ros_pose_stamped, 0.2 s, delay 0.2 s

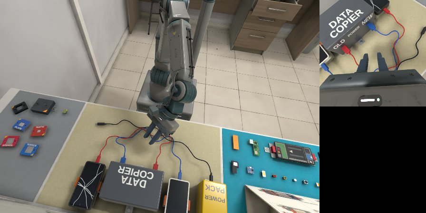R 485 35 87, 48 -37 -79, -62 -78 -1, 24. Base. Camera 752 96 700, -56 -7 -82, -22 97 6
pose: {position: {x: 0.4854, y: 0.0351, z: 0.0868}, orientation: {x: 0.893, y: -0.314, z: 0.305, w: 0.102}}
gripper: {position: 0.0236}
base: {forward: 0.0000, left: 0.0000, turn_left: 0.000}

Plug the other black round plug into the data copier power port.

pose: {position: {x: 0.4618, y: -0.0666, z: 0.0859}, orientation: {x: 0.844, y: -0.429, z: 0.288, w: 0.144}}
base: {forward: -0.0002, left: 0.0000, turn_left: 0.000}
